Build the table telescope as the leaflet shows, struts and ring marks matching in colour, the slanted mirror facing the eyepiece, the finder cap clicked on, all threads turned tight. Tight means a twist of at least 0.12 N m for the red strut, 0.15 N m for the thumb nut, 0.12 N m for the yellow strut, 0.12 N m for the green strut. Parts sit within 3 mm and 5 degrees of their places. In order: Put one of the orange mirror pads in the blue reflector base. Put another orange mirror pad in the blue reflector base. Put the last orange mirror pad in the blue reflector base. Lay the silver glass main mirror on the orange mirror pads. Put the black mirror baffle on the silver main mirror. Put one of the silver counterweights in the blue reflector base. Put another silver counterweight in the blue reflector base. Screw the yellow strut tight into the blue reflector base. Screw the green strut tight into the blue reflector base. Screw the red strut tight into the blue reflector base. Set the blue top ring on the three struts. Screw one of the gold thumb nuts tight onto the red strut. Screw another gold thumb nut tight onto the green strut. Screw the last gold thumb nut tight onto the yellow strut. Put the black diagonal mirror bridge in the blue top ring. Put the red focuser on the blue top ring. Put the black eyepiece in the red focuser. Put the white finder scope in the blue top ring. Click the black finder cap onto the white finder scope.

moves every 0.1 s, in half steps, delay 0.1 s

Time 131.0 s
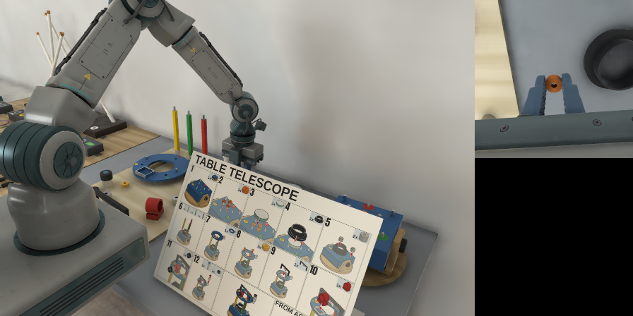C527 R506638475500600501585501447020e445517460

R582472437
R582472437
R584474435
R582474434
R584476435e551514473
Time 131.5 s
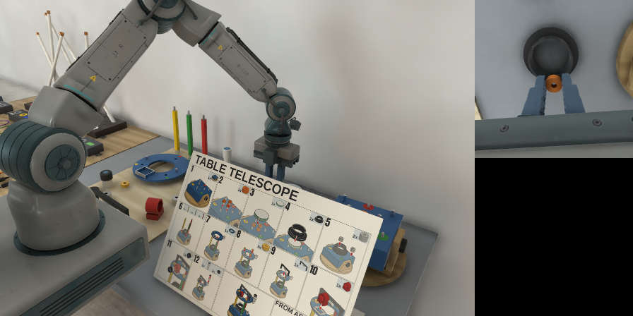C527 R528630458500600501585501447020e458517453

R584476435
R582478437
R584480435
R585484434
R585488434e557536465
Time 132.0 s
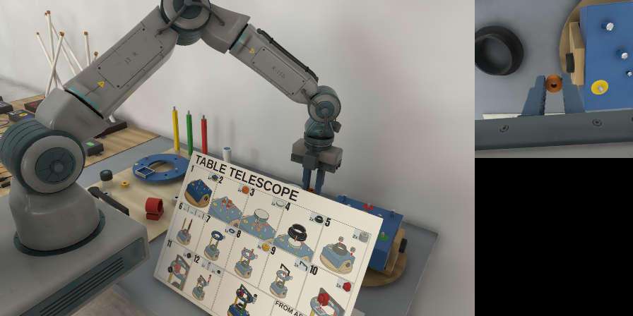C527 R550624441500600501585501447020e472521444

R581492438
R574500443
R557514454
R535528472
R515526489
